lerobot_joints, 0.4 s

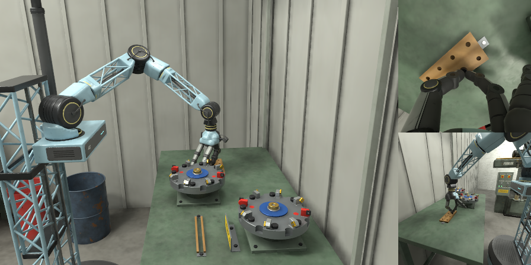R joints -59 67 -54 97 68 54 107, 702 269 904, 1 1 -100, -65 -76 -1, 0, tips 0 -12 176, 30 124 158, 0 11 178, -30 124 158. Torso joints 624. Base. Camera 631 -1371 1595, 0 95 -31, 100 -1 -3
{"j1.pos": -58.9, "j2.pos": 67.0, "j3.pos": -54.2, "j4.pos": 97.5, "j5.pos": 67.7, "j6.pos": 54.1, "j7.pos": 106.7, "grip.pos": 0, "thumb_x.pos": 0.0, "thumb_y.pos": -11.9, "thumb_z.pos": 175.7, "index_x.pos": 30.3, "index_y.pos": 123.5, "index_z.pos": 157.8, "middle_x.pos": 0.0, "middle_y.pos": 10.7, "middle_z.pos": 177.8, "ring_x.pos": -30.3, "ring_y.pos": 123.6, "ring_z.pos": 157.8, "t1.pos": 624.3, "forward.pos": 0.0, "left.pos": 0.0, "turn_left.pos": 0.0}

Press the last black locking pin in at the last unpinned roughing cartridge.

{"j1.pos": -60.4, "j2.pos": 63.8, "j3.pos": -57.2, "j4.pos": 99.1, "j5.pos": 65.1, "j6.pos": 56.5, "j7.pos": 107.7, "grip.pos": 0, "thumb_x.pos": 0.0, "thumb_y.pos": 4.1, "thumb_z.pos": 167.7, "index_x.pos": 30.3, "index_y.pos": 110.7, "index_z.pos": 167.9, "middle_x.pos": 0.0, "middle_y.pos": -15.3, "middle_z.pos": 164.8, "ring_x.pos": -30.3, "ring_y.pos": 110.5, "ring_z.pos": 168.2, "t1.pos": 624.8, "forward.pos": 0.0, "left.pos": 0.0, "turn_left.pos": 0.0}
